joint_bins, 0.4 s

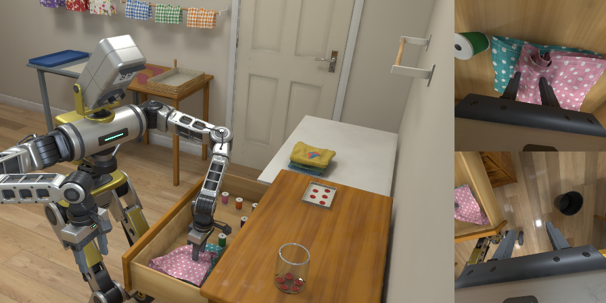R joints 115 64 -105 104 -80 89 24, 441 -310 941, 10 2 -100, 26 -97 0, 62. L joints 83 20 -108 82 -89 69 -103, 448 71 708, -9 -3 -100, 26 -97 0, 38. Torso joints 312. Base. Camera 1135 -681 1644, -55 70 -46, 77 64 5

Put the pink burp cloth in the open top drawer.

128 128 128 128 128 128 128 144 128 131 127 131 127 128 128 116 128 128 128 128
